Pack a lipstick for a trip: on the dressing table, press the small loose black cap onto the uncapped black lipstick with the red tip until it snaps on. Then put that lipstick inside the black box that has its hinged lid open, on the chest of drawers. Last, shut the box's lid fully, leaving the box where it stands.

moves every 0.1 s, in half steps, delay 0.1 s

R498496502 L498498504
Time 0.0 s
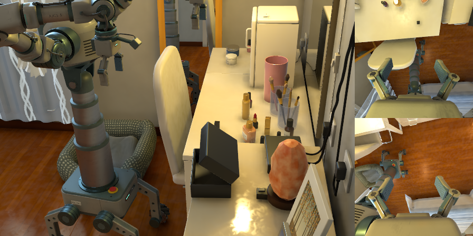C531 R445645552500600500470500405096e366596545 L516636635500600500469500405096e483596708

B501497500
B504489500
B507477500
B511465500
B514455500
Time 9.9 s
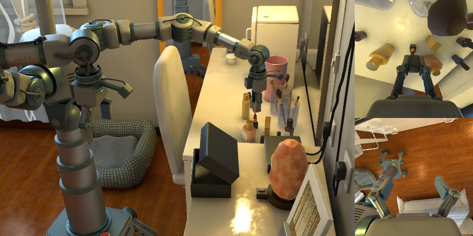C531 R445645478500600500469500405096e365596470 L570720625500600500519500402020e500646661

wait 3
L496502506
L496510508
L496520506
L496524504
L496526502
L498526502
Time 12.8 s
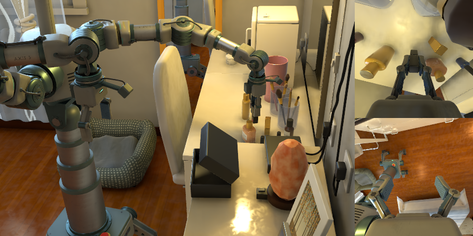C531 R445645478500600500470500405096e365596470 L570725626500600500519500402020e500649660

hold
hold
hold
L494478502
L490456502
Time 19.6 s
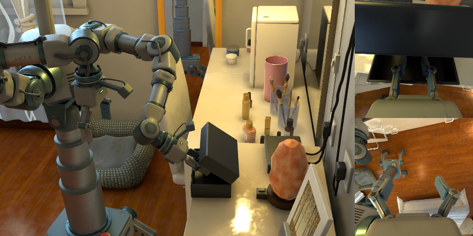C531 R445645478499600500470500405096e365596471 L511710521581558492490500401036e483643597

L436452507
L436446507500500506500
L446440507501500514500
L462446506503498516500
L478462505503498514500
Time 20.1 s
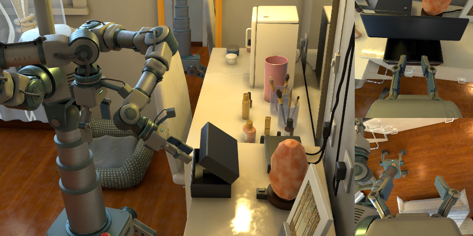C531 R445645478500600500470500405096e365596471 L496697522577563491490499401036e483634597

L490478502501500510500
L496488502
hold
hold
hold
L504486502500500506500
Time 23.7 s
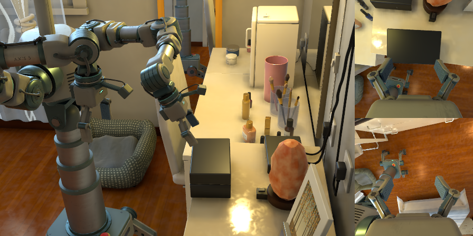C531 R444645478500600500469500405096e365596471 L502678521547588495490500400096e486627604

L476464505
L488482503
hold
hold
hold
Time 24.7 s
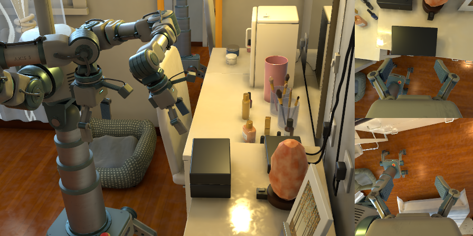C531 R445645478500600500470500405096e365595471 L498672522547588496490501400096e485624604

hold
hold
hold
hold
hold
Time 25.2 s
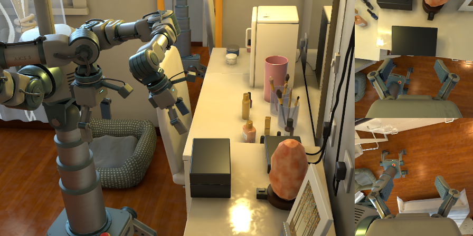C531 R445645478500600500470500405096e365595471 L498672522547588496490501400096e485624604

done
